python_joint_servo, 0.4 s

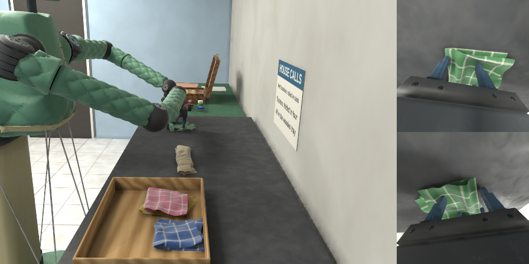R joints 63 -12 -86 76 68 -75 -23, 594 472 872, -8 30 -95, -95 -31 -1, 80. L joints 42 87 -67 116 84 -61 -44, 561 549 870, 6 -17 -98, 95 31 1, 61. Torso joints 755. Base. Camera 720 -1458 1431, 0 96 -29, 100 1 2
right.servo_j([1.103, -0.210, -1.497, 1.321, 1.186, -1.313, -0.396])
right.gripper.move(0.080)
left.servo_j([0.736, 1.521, -1.162, 2.019, 1.459, -1.067, -0.774])
left.gripper.move(0.061)
torso.move(0.755)
base.move(0.000, 0.000, 0.000)

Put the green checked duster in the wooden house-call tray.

right.servo_j([1.105, -0.203, -1.490, 1.348, 1.195, -1.330, -0.379])
right.gripper.move(0.052)
left.servo_j([0.740, 1.530, -1.155, 2.030, 1.470, -1.079, -0.774])
left.gripper.move(0.052)
